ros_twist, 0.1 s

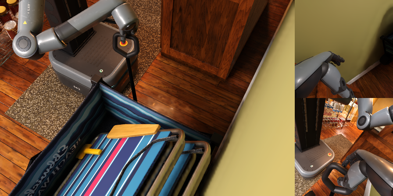R 369 -151 685, -11 -13 -99, -27 96 -9, 13, tips 17 26 123, 25 67 125, 6 44 74, -13 40 66. L 580 99 886, 0 0 -100, -100 0 0, 96, tips 17 13 122, 29 -106 123, 6 -107 125, -18 -107 121. Camera 892 -837 1616, -27 44 -86, 86 50 -2

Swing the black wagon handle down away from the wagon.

right_twist: {linear: {x: -0.013, y: 0.008, z: -0.005}, angular: {x: 0.00, y: 0.00, z: 0.00}}
right_gripper: {position: 0.012}
right_thumb: {thumb_x: -0.009, thumb_y: 0.003, thumb_z: 0.007}
right_index: {index_x: -0.003, index_y: 0.010, index_z: 0.017}
right_middle: {middle_x: 0.000, middle_y: 0.000, middle_z: 0.000}
right_ring: {ring_x: 0.000, ring_y: 0.000, ring_z: 0.019}
left_twist: {linear: {x: 0.000, y: 0.000, z: 0.000}, angular: {x: 0.00, y: 0.00, z: 0.00}}
left_gripper: {position: 0.096}
left_thumb: {thumb_x: 0.000, thumb_y: 0.000, thumb_z: 0.000}
left_index: {index_x: 0.000, index_y: 0.000, index_z: 0.000}
left_middle: {middle_x: 0.000, middle_y: 0.000, middle_z: 0.000}
left_ring: {ring_x: 0.000, ring_y: 0.000, ring_z: 0.000}
